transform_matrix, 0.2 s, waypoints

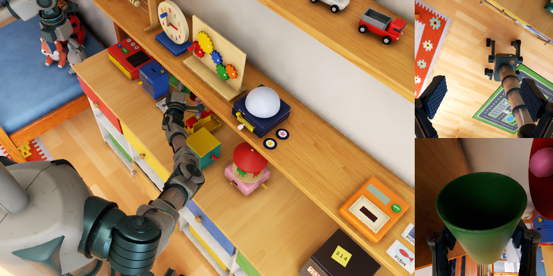R 759 8 294, 96 26 9, 7 10 -99, 64. L 479 268 561, 0 0 -100, 0 -100 0, 96. Base. Camera -153 -457 1365, 53 20 -82, 39 -92 2
right matrix: 0.266 0.066 0.962 0.759 -0.961 0.098 0.259 0.008 -0.077 -0.993 0.089 0.294; gripper: 0.064
left matrix: 1.000 0.001 -0.003 0.479 0.001 -1.000 -0.003 0.268 -0.003 0.003 -1.000 0.561; gripper: 0.096
base: 0.000 0.000 0.000

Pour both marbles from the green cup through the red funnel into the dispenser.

right matrix: 0.267 0.072 0.961 0.760 -0.959 0.124 0.256 0.007 -0.101 -0.990 0.102 0.296; gripper: 0.055
left matrix: 1.000 0.001 -0.003 0.479 0.001 -1.000 -0.002 0.268 -0.003 0.002 -1.000 0.561
